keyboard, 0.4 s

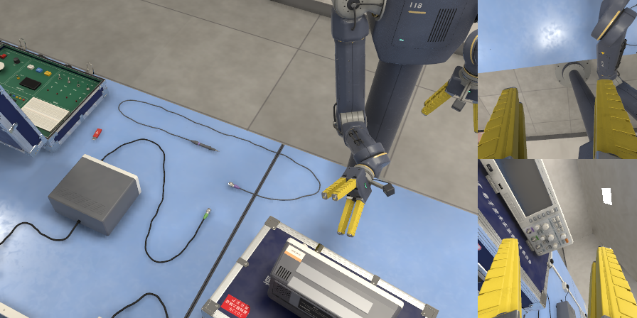R 271 1122 689, -53 -2 -85, -40 -88 27, 110. L 581 975 908, 0 100 0, -89 0 45, 110. Camera 1388, 1 79 62, 100 -1 0

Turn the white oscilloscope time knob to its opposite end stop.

esc
